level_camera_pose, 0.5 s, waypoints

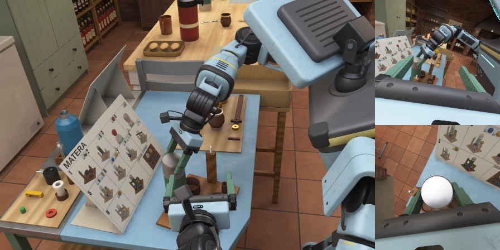R -97 696 812, -47 86 -22, -43 0 90, 67. L -12 525 553, 5 7 100, 100 -5 -4, 110. Base. Camera 909, -4 57 82, 100 8 0
R476674453453586478457500590067 L497631388505507600600495496110 B500500500

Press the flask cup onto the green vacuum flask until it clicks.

R476677453454586478457500590056
